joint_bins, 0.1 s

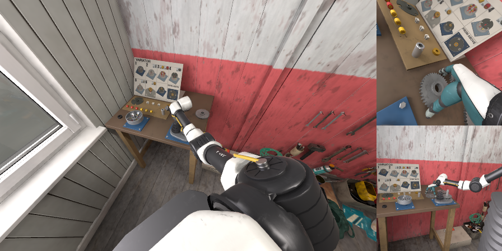R joints 40 14 50 3 -53 14, 637 -399 837, 1 0 -100, 94 -34 1, 96, tips 15 -12 123, 23 106 124, 6 107 125, -10 40 66, -21 39 59. Torso joints 390. Base. Head -36 48. Camera 63 -51 1490, 53 -40 -75, -59 -80 1

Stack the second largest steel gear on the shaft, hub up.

129 128 125 128 130 128 255 128 128 128 128 128 128 128 128 128 128 128 128 128 128 128 128 128 128 128 128 128
